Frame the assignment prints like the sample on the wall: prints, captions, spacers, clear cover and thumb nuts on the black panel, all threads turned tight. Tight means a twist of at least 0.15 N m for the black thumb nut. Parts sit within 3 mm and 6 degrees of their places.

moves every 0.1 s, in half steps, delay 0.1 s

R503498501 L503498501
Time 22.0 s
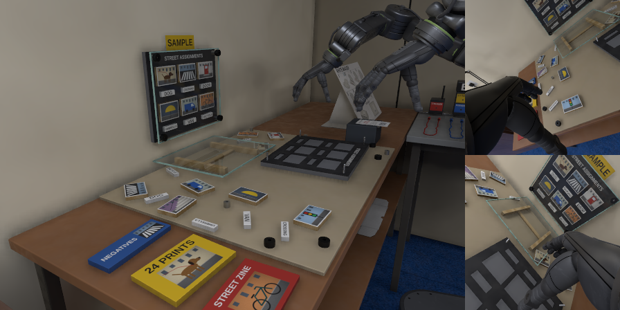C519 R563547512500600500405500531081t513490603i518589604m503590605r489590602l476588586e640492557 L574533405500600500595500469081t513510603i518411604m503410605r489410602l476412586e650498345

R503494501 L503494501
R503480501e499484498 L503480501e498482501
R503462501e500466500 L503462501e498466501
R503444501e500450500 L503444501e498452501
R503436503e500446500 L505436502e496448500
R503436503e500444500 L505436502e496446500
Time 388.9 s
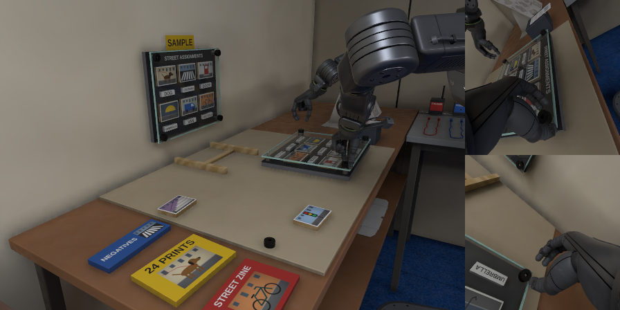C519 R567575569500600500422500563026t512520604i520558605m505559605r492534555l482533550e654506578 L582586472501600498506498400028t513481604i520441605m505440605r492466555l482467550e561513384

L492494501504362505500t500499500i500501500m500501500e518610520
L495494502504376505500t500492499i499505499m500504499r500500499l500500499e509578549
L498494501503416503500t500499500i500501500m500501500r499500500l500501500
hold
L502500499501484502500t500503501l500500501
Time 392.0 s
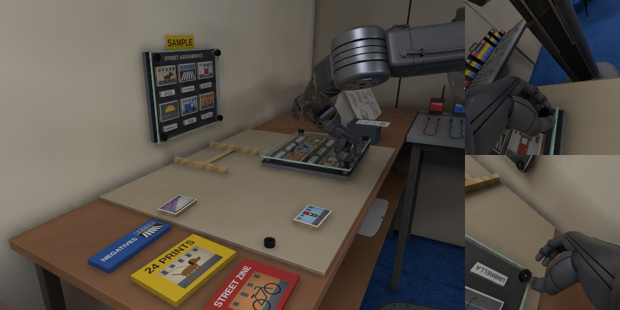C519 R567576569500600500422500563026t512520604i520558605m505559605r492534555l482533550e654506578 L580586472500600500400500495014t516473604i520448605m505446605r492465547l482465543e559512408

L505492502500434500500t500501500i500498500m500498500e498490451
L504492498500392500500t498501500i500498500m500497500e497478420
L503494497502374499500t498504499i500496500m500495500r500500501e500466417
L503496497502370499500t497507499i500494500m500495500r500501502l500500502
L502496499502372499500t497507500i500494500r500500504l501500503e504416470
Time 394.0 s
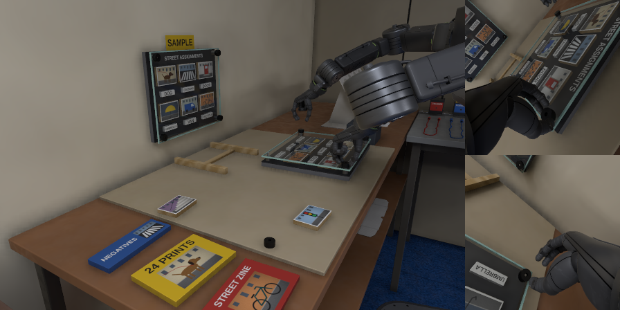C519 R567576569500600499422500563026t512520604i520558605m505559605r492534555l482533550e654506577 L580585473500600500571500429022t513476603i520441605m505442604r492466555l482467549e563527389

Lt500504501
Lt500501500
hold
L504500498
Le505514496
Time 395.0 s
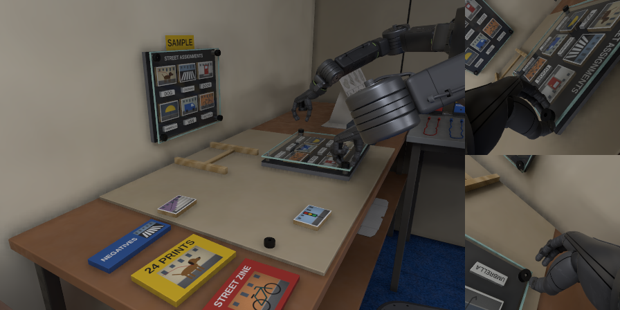C519 R567575569500600500422500563026t512520604i520558605m505559605r492534555l482533550e654506578 L580586473500600500573500431018t512476604i520446606m505445605r492466556l482467550e565532389

L502504499500510500500i500503499m500502499r500500499
L501502497499548498500t501491497i499506498m500504498r500500498l501500498
L501502497499588498500t502485495i499508497m500507497r500500497
L503500497499616498500t502484494i499508497
L503500497502628499500t501484495m500508498r500500498l501500498
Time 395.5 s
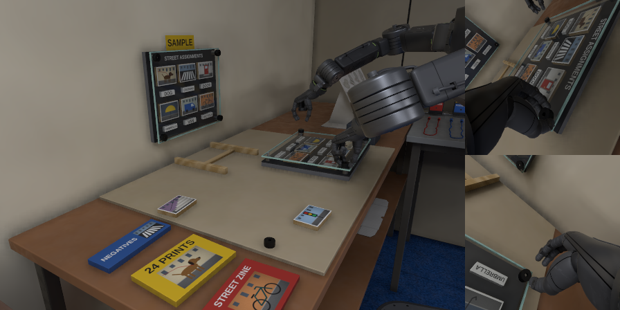C519 R567575569500600500422500563026t512520604i520558605m505559605r492534555l482533550e654506578 L581586473500600498542498409014t513474604i520449605m505446604r492466553l482467548e564525383

L503498497502624499500m500508497r500500498
L501498497504616498500m500509497r500500498l500500498
L497498499504600498500t503485495r500500498l500500498e481408550
L496498500503590501500
L495498502503596501500i499505499r499500498l500500498
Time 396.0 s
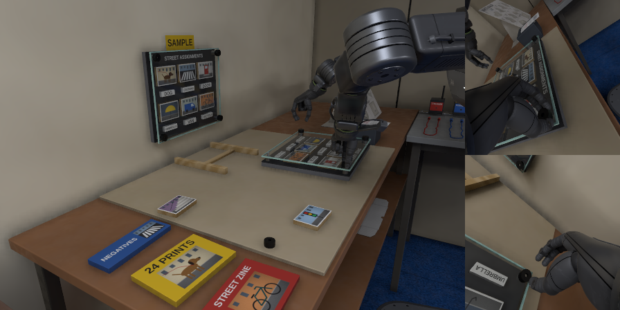C519 R567576569500600500422500563026t512520604i520558605m505559605r492534555l482533550e654506578 L581586473499600499465498406013t514474604i520450604m505446605r492466551l483467546e560506388

L498498501502610499500
L500498500501624497500t497486495i498507498r500500498l500499498
L503498501502632495500e498550573
L503496501500636496500e498524597
L503496501500628496500t497490497i499506498m500506498r500499499e500504607
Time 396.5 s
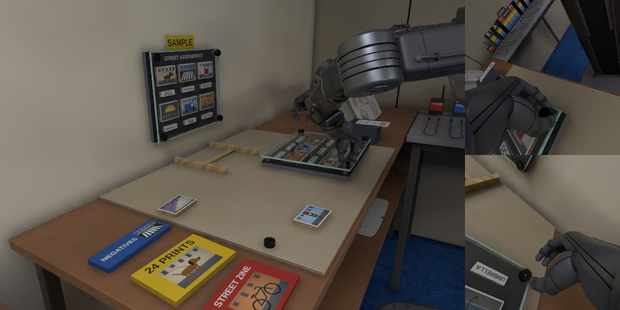C519 R567576569500600500422500563026t512520604i520558605m505559605r492534555l482533550e654506577 L580586473499600500407499462013t517473604i520448605m505447605r492466548l482466543e560514398

L503494501499592498500t499497499i500502499m500502499r499500500
L503494501499542498500t500501500i500499500m500499500r500500501
L504492500500474500500i500498500m500498500e498488486
L504492498500420500500t499502500i500498500m500498500e496480443
L503494497498386501500i500498500m500497500
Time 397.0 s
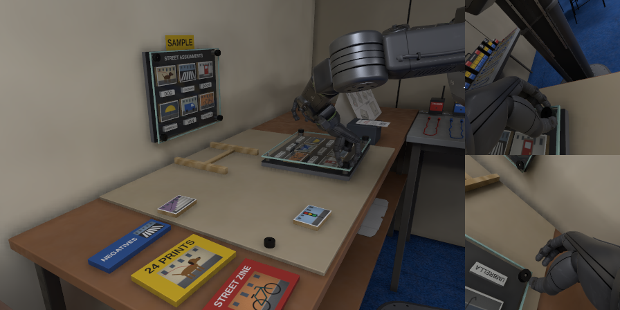C519 R567576569500600499422500563026t512520604i520558605m505559605r492534555l482533550e654506578 L580586473499600500402500482018t517476604i520446605m505445605r492466549l482466543e559513404

L502496495500372500500t498505500i500492500m500494500r500500501l500500501
L503496497500370500500t497507500m500494500r500500502e502446436
L504498498502376499500t497507500l500501504
L504496498504394498500t497503500r499500504l500501503e503408503
L508496499505416498500e503442503
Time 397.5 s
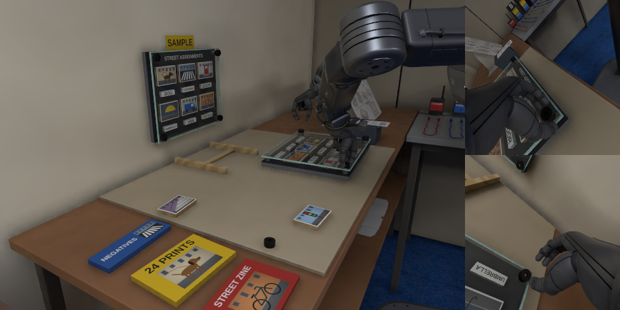C519 R567575569500600500422500563026t512520604i520558605m505559605r492534555l482533550e654506578 L580586473498600498450497413032t514483604i520438605m505439605r492466551l482467546e559500394

L513494499505422496500l500500501e504522461
Re496500500 L511496500503414497500i500501500r500500503l500500503e509596428
L502498499502394499500t500498500e517634425
L493496499503376503500t500493499i499504499m500503499r500500501l501500501
L492494501504366505500t500498500i500503500m500502500l501500501e521622493
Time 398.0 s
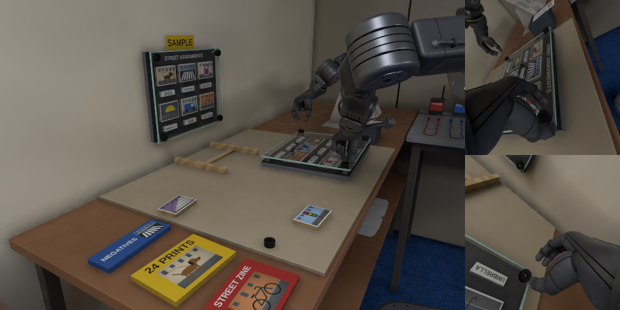C519 R567575569500600500422500563026t512520604i520558605m505559605r492534555l482533550e654505577 L582586472501600498511497401029t513481604i520439605m505439605r491466556l482467550e562514384

L493496503504362505500t500497500i500502500e515604533
L497496503503388503500t501492498i499504499m500504499r500500498l500500499e507570550
L498496501503428503500t500499500i500501500m500501500r501500500l500499500
Lt500494499i499504499m500504499r500500499l500500499
Lt499505502i500498501m500499501r500500501l500500501
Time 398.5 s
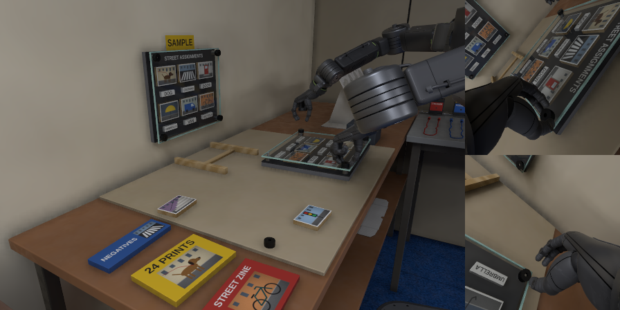C519 R567576569500600499422500563026t512520604i520558605m505559605r492534555l482533550e654505577 L581585473500600500572500430021t513476603i520443605m505443604r492466555l482467549e563528389

hold
Lt499506501
Lt500497500i501503500m500503500
L502504499t500494500i500505500m500505500e496490506
L502506499i500505500e494488507
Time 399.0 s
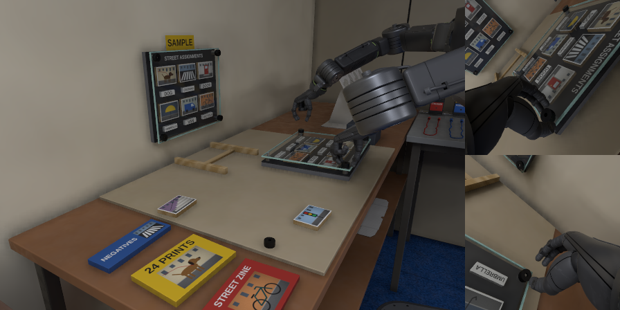C519 R567576569500600500422500563026t512520604i520558605m505559605r492534555l482533550e654505577 L580585473500600500573500431020t513477605i520444605m505444605r492466555l482467550e563528390

L501506497t500498500i500501500m500501500e496488506
L501504497500510500500t501492498i500503499m500503499r500500499l500500499
L501502497500546500500t501485495i499506498m500507497r500500497l501500498
L501502497500586500500t502483494i499508498m499508497
L500500496500616500500t501484494l501500498e489410461
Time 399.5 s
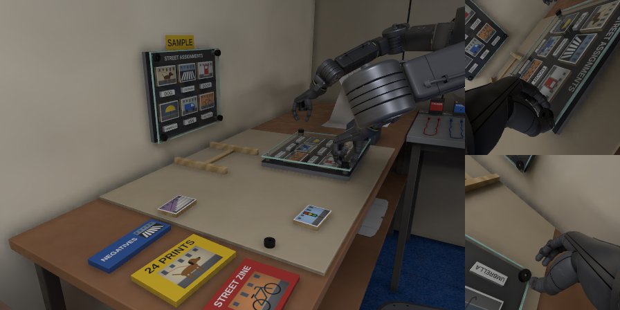C519 R567575569500600500422500563026t512520604i520558605m505559605r492534555l482533550e653505577 L581586473500600499557499418014t513473604i520448605m505446605r492466553l482467548e563523387

L501500497500630500500t500483494i499507498m500509497r500500498l501500498
L501498497501626497500r500500498
L501498497503614497500t499485495r500500498l500500498e488346582
L496496500504588498500e496368589
L492496501503564503500t503484495i499504499r500500498l500500498e499436551
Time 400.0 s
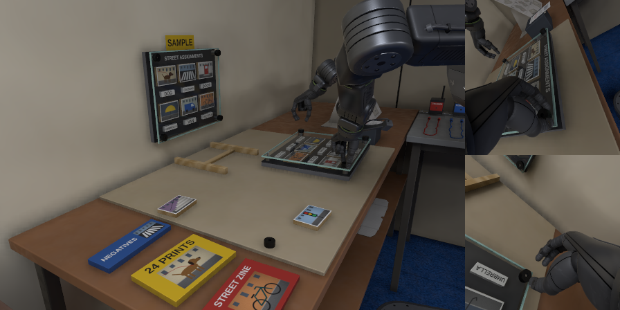C519 R567576569500600500422500563026t512520604i520558605m505559605r492534555l482533550e654505577 L581586472501600498477499403012t511473604i519451604m505446605r492466551l482467546e560497394

L495496502503548503500e499510507
L496498502503556501500t501485495i499504498m499507497r500499498l500499498
L498500501500580500500t498487496m499506498
L500498500501604497500t497488496i499504498m500505498
L500498500501622497500t495488496i499505498r500499499l500499499e499580533
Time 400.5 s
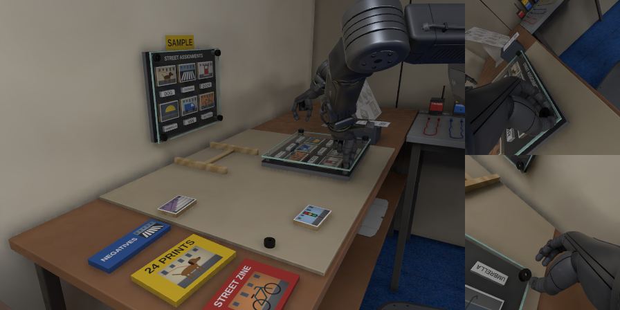C519 R567575569500600500422500563026t512520604i520558605m505559605r492534555l482533550e653505577 L580586473498600498436497423013t516473604i520448605m505447605r492466548l482466543e559506393

L501498502502632495500t495486495i499507498m500507497
L501498502502636495500t495485495i499508498m500508497e500530598
L502496504502618495500t498492498i499504499m500505499
L503494503501578497500t500499500i499500500m500501500
L503494503500522500500t501501500i500498500m500499500e501494522
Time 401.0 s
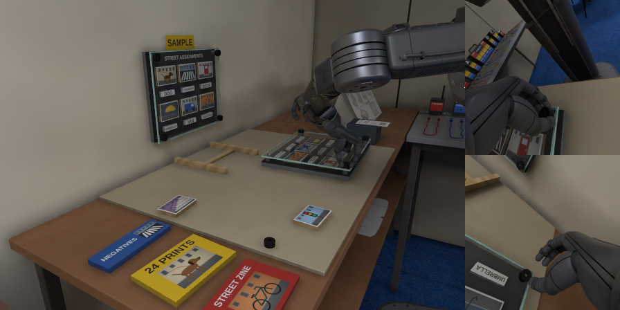C519 R567576569500600500422500563026t512520604i520558605m505559605r492534555l482533550e653505577 L580586473500600500400500495014t516474605i520447605m505446605r492465548l482465543e560513407

L504492500500456500500t500501500i500498500m500498500
L504492498500408500500t498502500i500498500m500497500e497478434
L503494497500380500500t498502500i500497500m500497500
L503496497502370499500t497507499i500494500m500494500r500500501l500501503
L502498499502370499500r500501505e503434448
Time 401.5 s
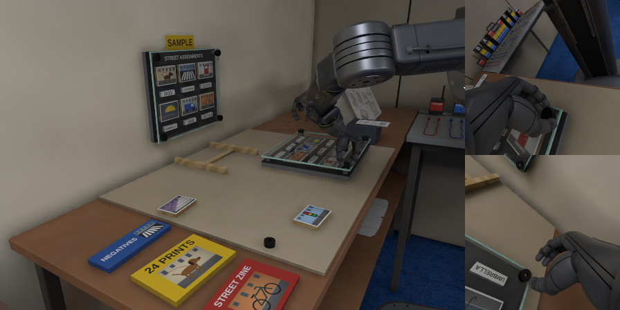C519 R567576569500600500422500563026t512520604i520558605m505559605r492534555l482533550e654505578 L580586473499600499417498444023t515478605i520443605m505442605r492465548l482466543e559509396

L504496498504382498500t498505500i500496500l500501505
L504496498504406498500r500501503e505402515
L505494498503428497500t499501500r500500502e505432515
L512496497502438495500t499500500l500500501
L510498498501426497500r500500502l500500501
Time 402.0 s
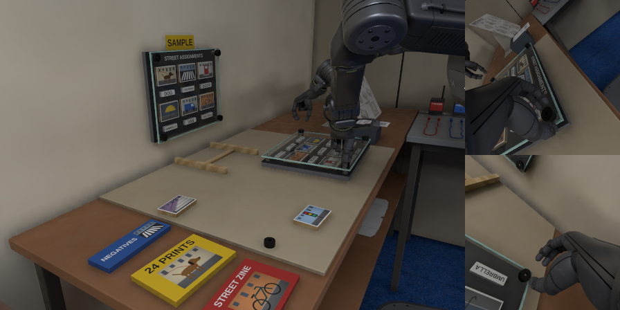C519 R567576569500600499422500563026t512520604i520558605m505559605r492534555l482533550e654505578 L580585473500600499469499405032t513483604i520439605m505439605r492466553l482467548e560495395

L505500498502406499500r500500503l501501502
L494496501502382504500t500495500i499502500m500502500r500500502
L489494500502368505500t500499500i500501500m500501500e522634475
L492494501504362505500t500497500i500501500m500502500e517612519
L495494502504376505500t500491498i500505499m500505499r500500499l500499499e508578547
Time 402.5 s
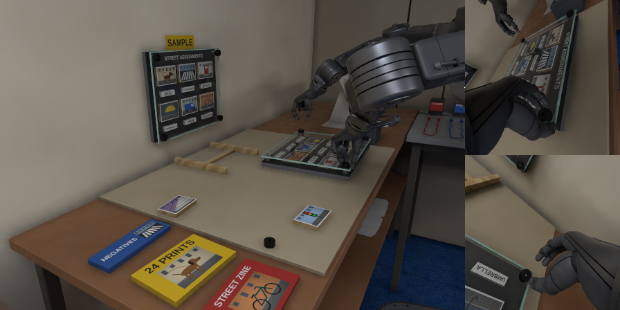C519 R567575569500600500422500563026t512520604i520558605m505559605r492534555l482533550e654505577 L581586473501600498543498410028t513481604i520440605m505440605r492466555l482468550e563521385

L498496501503416503500t500499500i499500500m500501500r499500500l500499500
Li500501500
L502500499501484502500i500499501r500500501l500500501
L501500497
hold
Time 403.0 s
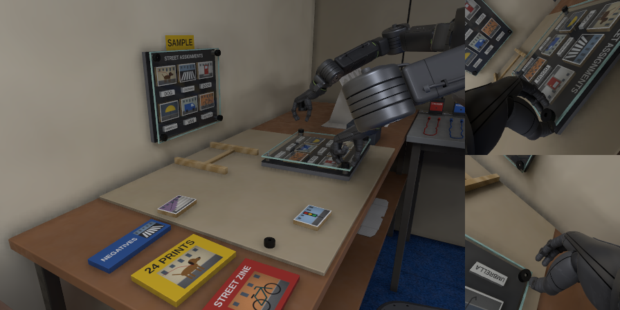C519 R567576569500600500422500563026t512520604i520558605m505559605r492534555l482533550e654505577 L581585473500600500572500431026t513479604i520441606m505441605r492466556l482467550e563527390

Lt500499500i500502500m500501500
L502502499t500495500i500506500m500505500e498494505
L502506499i500506500e494486507
Lt500495500m500505500
L501504497500502500500t500498499i500502499m500501499
L501502497500534500500t501491497i499505498m500503498r500500498l500500498
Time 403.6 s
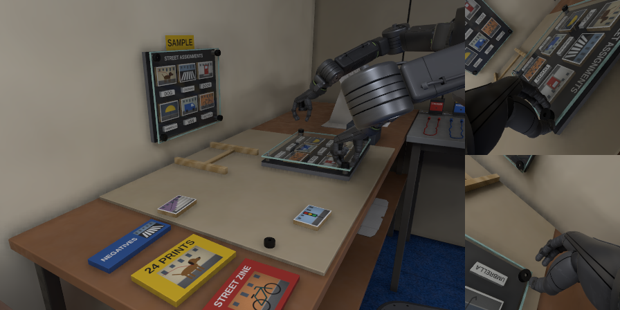C519 R567576569500600500422500563026t512520604i520558605m505559605r492534555l482533550e654505577 L581586473500600500572500431017t513476605i520447606m505446605r492466556l482467550e562526391

L501502497500576500500t501485495i499507497m500506497e495450460
L500500496500610500500t501484495i499508498m500507498r500500497
L501500497500628500500m500507498l501500498e487390480
Re496504500 L503500497502628499500r500500498
L504498500504618498500m500508497r500500498l501500498e488330586
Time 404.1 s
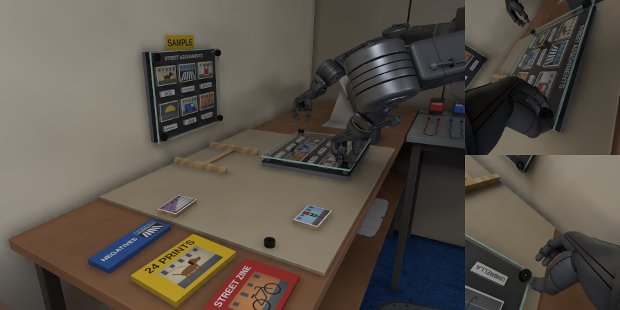C519 R567575569500600500422500563026t512520604i520558605m505559605r492534555l482533550e653505577 L581586473500600498521498402014t514473604i520449605m505446604r492466553l482467548e561510387

L498496501504590498500i499505498r500500498l500500498
L491494500504558500500
L488494503503534503500i500499500r500500498l500500498
L495496502503526501500t497486495i500501499r500500498e517440567
L496496502502524499500e511462550
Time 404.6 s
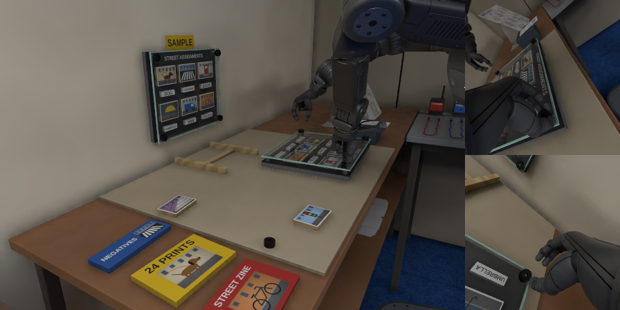C519 R567575569500600500422500563026t512520604i520558605m505559605r492534555l482533550e654506577 L581586473500600501469500405011t517473604i520451604m505447604r492466550l482467545e561486404

L497498499497524499500t494486495r499499498l500499499e507482530
L499498498496524500500
L499500498496536502500
L499498498499566503500t493486495i499502500r500499499l500499499
L498498501500598500500
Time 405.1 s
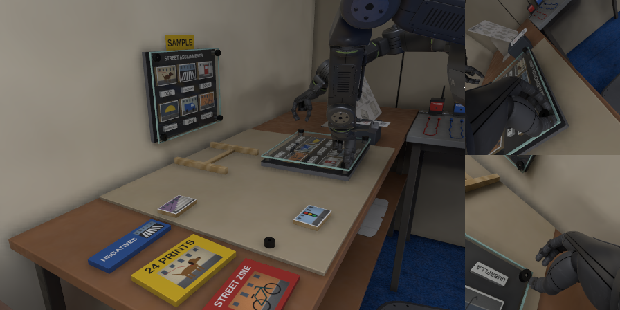C519 R567575569500600500422500563026t512520604i520558605m505559605r492534555l482533550e654506577 L581586473500600500451500413011t517473604i520452604m505447604r491465548l482466544e562485408

L499498503500620500500e492552530
L499498503500630500500t492486495r500499499e488578527
L499498503501634502500e488596523
L497500503499616503500t491485494i500501500m500504498e494588531
L498500505499576503500e501548530
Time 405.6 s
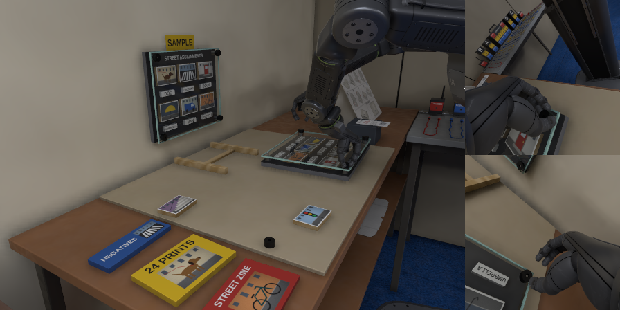C519 R567575569500600500422500563026t512520604i520558605m505559605r492534555l482533550e654506577 L580586472501600501403501478011t517474604i519452604m505448604r492464547l482465543e560498413

Lt495488496i500501500e506508537
L502498505t496495498i500501499m500503499
L502496505t500501501m500501500
L504494505500472500500t500502501i500499500m499500500e494510468
L502492504501430502500t499502500i499498500m500499500
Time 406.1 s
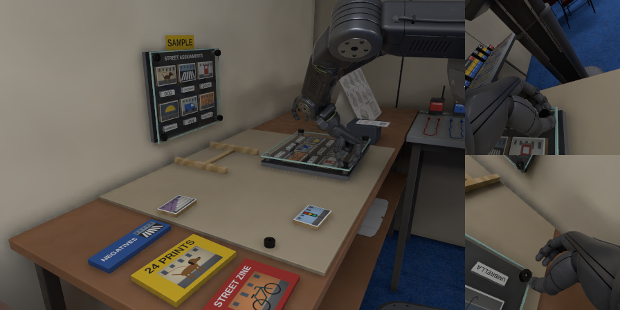C519 R567575569500600500422500563026t512520604i520558605m505559605r492534555l482533550e654505577 L580586472500600500400500501014t517475604i520451604m506446604r492464547l482465543e561499416

L503494503502392499500t499502500i499498500m500498500
L502496499502374499500t499503499i499497500m500496500
L504496498502370499500t497507499i500491500m500494500r500501503l500502502
L504496498502372499500t496507500i500489501m500495501l500502505
L504496498502396499500t497504501i501492501m500496501r500502506l500501504
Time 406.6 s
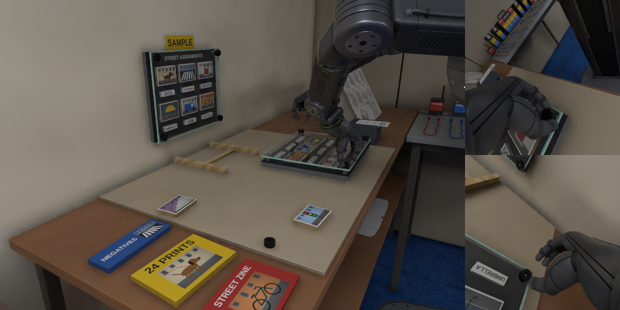C519 R567575569500600500422500563026t512520604i520558605m505559605r492534555l482533550e654505578 L580586473499600499426499433026t515481604i519443605m505442604r492465548l482466544e560492403

L501496497502428499500i500497500r500501503
L499498498502456499500l501500501
L499498498502470499500i500501500r500500502l501500501
L501498497501476502500
L502498499503478501500l500500501
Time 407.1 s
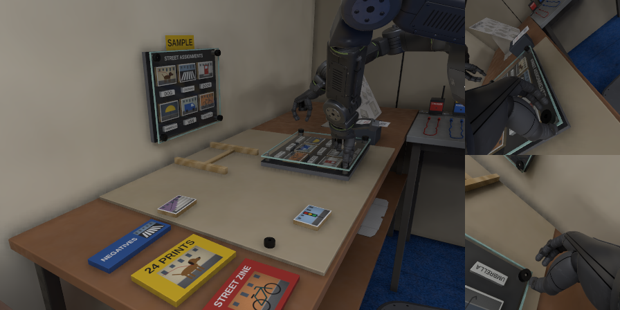C519 R567576569500600499422500563026t512520604i520558605m505559605r492534555l482533550e654505577 L580585473500600500463500407033t513484605i520438605m505439605r492466553l482467548e562484406

L502498499501478502500r500500502l500500501e502494505
L502500499500460500500l500500501
L500500496498434501500t499498500i500501500m500501500l500500502e496514486
L502502495497406499500t500496499l500500501
L502500495497384499500t500490498i500504499m500504499r500500499l501500500e482572460
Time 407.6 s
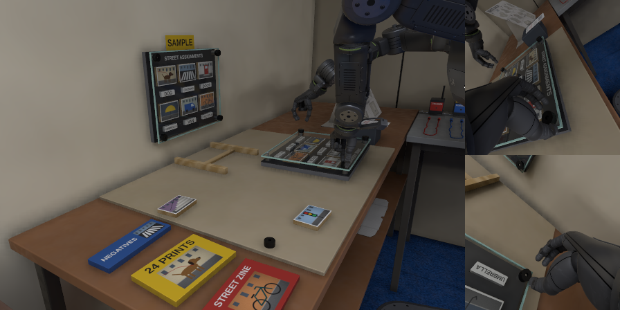C519 R567576569500600499422500563026t512520604i520558605m505559605r492534555l482533550e654506577 L580585474500600501490501400031t513483605i520439605m505439605r492466555l482467550e562484406

L503500497500372500500t500496499i500502500m500502500r500500501e478624451
L500500491498368501500t500491498i500505499m500504499r500500499l500500499e482638469
L500500489498392501500t502486496i499506499m500506498r500500497l500500498e491612495
L500500491498432501500t500503500i500499500m500499500r500500501l500500501
L501498497t500507502r500500501l500500501
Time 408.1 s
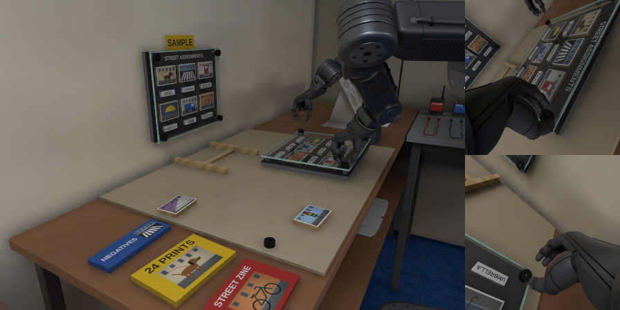C519 R567575569500600500422500563026t512520604i520558605m505559605r492534555l482533550e654506577 L580585473500600499566499425017t513474603i519445604m505444604r492466553l482467548e559505401

Lt500508502m500497501
Lt500503501m500499501
hold
L502500499502500499500
L500504500t500499500
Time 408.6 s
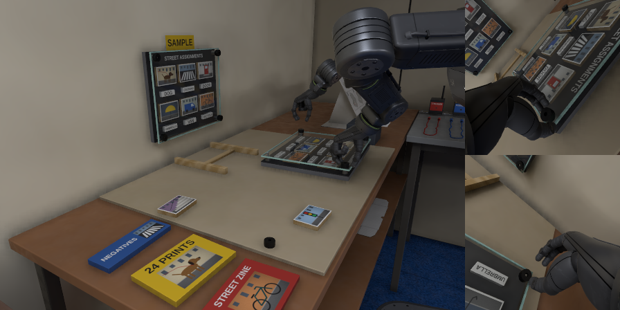C519 R567576569500600500422500563026t512520604i520558605m505559605r492534555l482533550e654506578 L580585473500600499572500431027t513481605i520441605m505441606r492466555l482467550e559506402

L498506501t500495500i500502501m500504500
Lt500494500i500504501m500506500
Lt500494500i500505500
Lt500497499i500503499m500502499
L501500497t500492498i500504499m500503499
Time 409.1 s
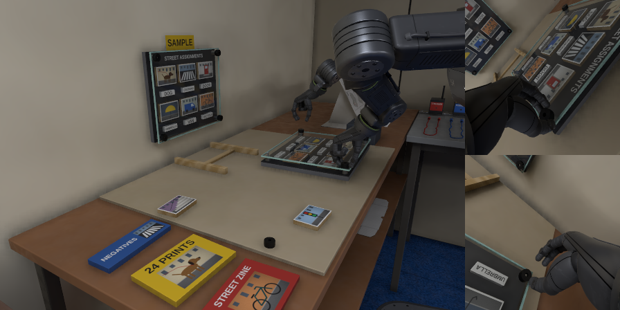C519 R567576569500600500422500563026t512520604i520558605m505559605r492534555l482533550e654506578 L580586473500600500572500431018t513476605i520446605m505446605r492466555l482467550e559507402

Lt501486495i499506498m500506497r500500498l500500498
L501500497500508500500t501482494i499507498m500509497l501500498
L499500498500546500500t501486495i499505498m499507497r500500497
L499500498500586500500t500489497l501500498
L501498497502616499500t500488497r500500498
L501498497502628499500t499485496m500506498r500500498l500500498
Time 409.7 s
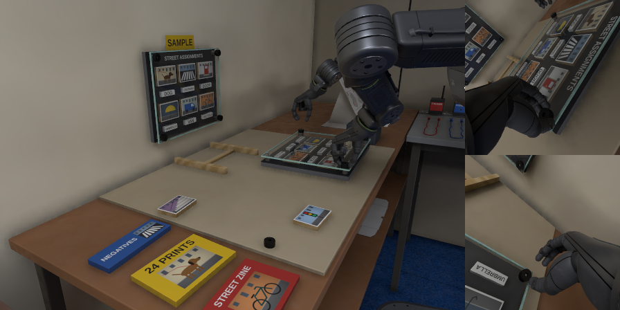C519 R567575569500600500422500563026t512520604i520558605m505559605r492534555l482533550e654506577 L580586473500600499551499414014t514475604i519448604m505447605r492466552l483467547e559501397

L498498496502626499500t500483495i499505499m500507498r500500498l500500498
L499498498502614499500t500483494i499506499r500500498
L497496499502586499500t499483494m500507497r500500498l500500498
L497498499502560499500r500499498
L498498501502542499500
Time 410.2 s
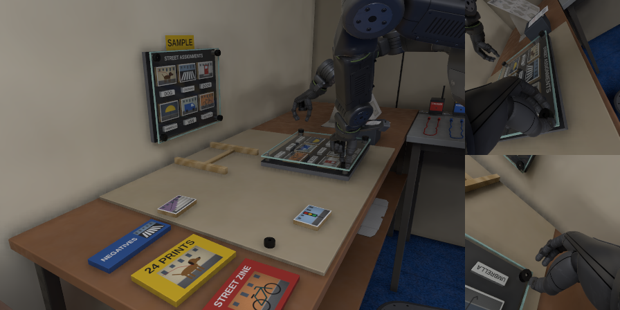C519 R567576569500600500422500563026t512520604i520558605m505559605r492534555l482533550e654506577 L580586473500600500476500403014t514475604i519449605m504448605r492466549l482467544e562485405

L500498500500534500500e504490523
L500498500500534500500t497484495i500505498m501505498r499499499l500499499
L499498498498556501500
L500498500499584503500
L501498502501610502500t497485495i499503499r500499499l500499500e494538531
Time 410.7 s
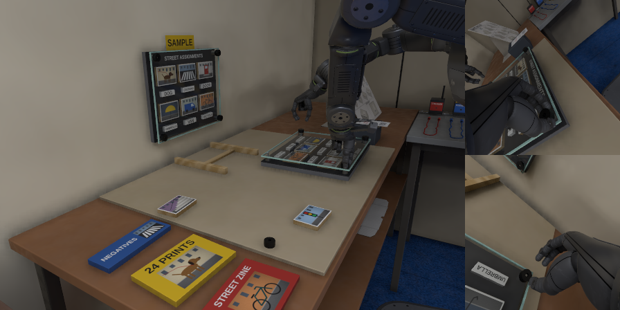C519 R567575569500600500422500563026t512520604i520558605m505559605r492534555l482533550e654506577 L580586473501600500448501415014t514475605i520449605m506448605r491465548l482466543e562484410

L501498502500626500500t497486495e489564525
L500498500500632500500i499502499m499504498e487588519
L497500499499632503500t498487496m499502499e490600526
L498498501499600503500t499494499i500501500m500501500e495584522
L498496501t500501500i501500500m501500500e497560508
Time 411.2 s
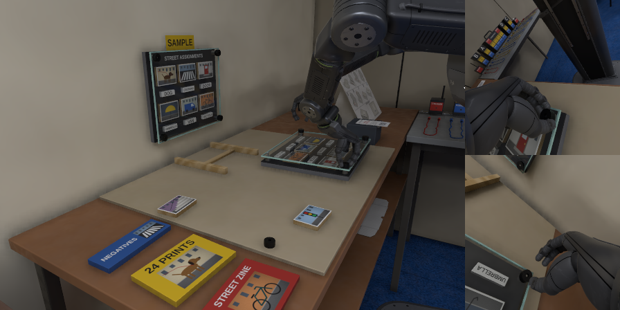C519 R567575569500600500422500563026t512520604i520558605m505559605r492534555l482533550e654506578 L580586473501600501401501484015t514476605i519449604m505448605r492464547l482465543e560499414

L500494500498492501500t500502500i500499500m501499500e495532474
L500494500498434501500t499502500i500499500m500498500e493510440
L501496497500392500500t499502500i499498500m500498500
L501496497500374500500t499504500i500496500m500495500r500500501
L503496497502370499500t499505500i500492500m500493500l500500502
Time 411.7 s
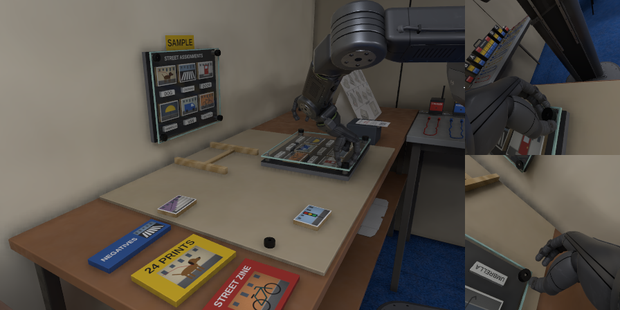C519 R567576569500600499422500563026t512520604i520558605m505559605r492534555l482533550e654506578 L580586473500600499407499462021t514479605i520446605m506446605r492464547l482465543e559501404

L504496498502374499500i500492500m500494500r500502505l500502504
L504496498502398499500i500495500r500501503l500501503
L502496499502430499500m499498500r500502504l501501504
L501496497502454499500r500502503l501501503
L501498497502468499500t500499499r500501503
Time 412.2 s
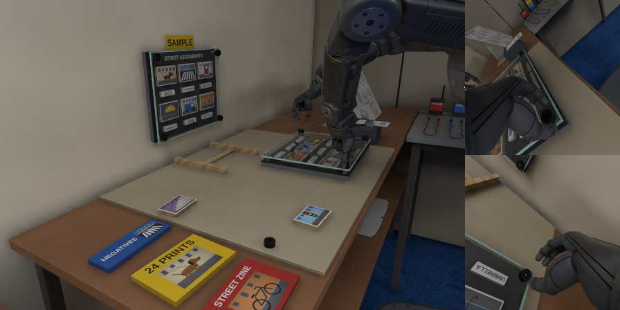C519 R567576569500600499422500563026t512520604i520558605m505559605r492534555l482533550e654506577 L580585473500600499456500410033t513484605i520438605m505439605r492466552l482467548e561486404

L501498497502474499500
L502498499502476499500l500500501e506482517
L502498499501464502500r500499501e503490507
L501500497499438503500
L500502496498410501500t499497500i500503500m500503500e496512495
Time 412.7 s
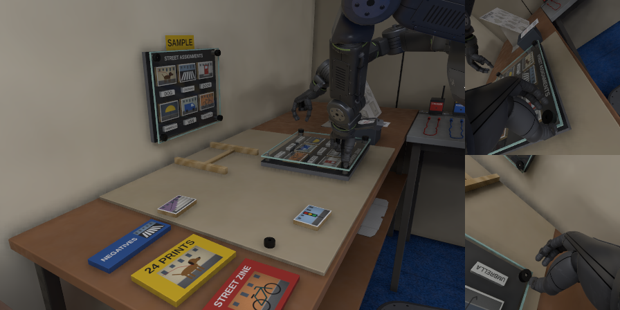C519 R567576569500600499422500563026t512520604i520558605m505559605r492534555l482533550e654506577 L580585474501600502477502403032t513483604i520438605m505438605r492466555l482467550e562482407

L499502494497388499500t500497500i500501500m500501500e487544482
L499502494497374499500t500500501r500500501e478594461
L501502493497368499500t500499500m500501500e478622470
L501502488497384499500t501492499i500503500m500504499r500500499l500500499
L502500490498424501500t501485496i499507499m500507498r500500497l501500498
